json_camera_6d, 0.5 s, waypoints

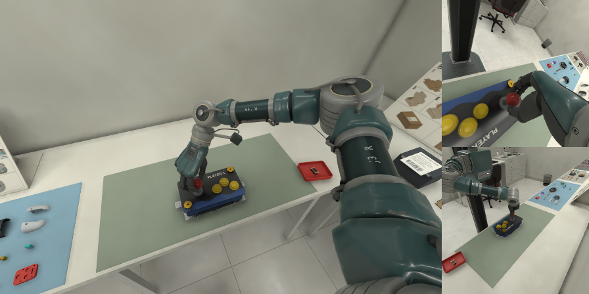R -76 113 602, 1 69 72, -56 60 -57, 25, tips 14 27 124, 24 67 125, 5 67 125, -10 42 56, -22 42 50. Base. Head -20 46. Camera 611, 0 -69 -72
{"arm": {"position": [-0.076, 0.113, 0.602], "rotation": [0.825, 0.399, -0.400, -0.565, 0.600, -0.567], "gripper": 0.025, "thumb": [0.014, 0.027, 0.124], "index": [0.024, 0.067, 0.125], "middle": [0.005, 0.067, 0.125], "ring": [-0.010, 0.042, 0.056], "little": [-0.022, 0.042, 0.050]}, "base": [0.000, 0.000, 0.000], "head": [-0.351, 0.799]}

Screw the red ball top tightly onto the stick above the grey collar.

{"arm": {"position": [-0.076, 0.112, 0.602], "rotation": [0.281, 0.693, -0.664, -0.960, 0.206, -0.191], "gripper": 0.012, "thumb": [0.014, 0.026, 0.124], "index": [0.024, 0.066, 0.125], "middle": [0.005, 0.066, 0.125], "ring": [-0.010, 0.041, 0.057], "little": [-0.022, 0.042, 0.050]}, "base": [0.000, 0.001, 0.000], "head": [-0.352, 0.799]}
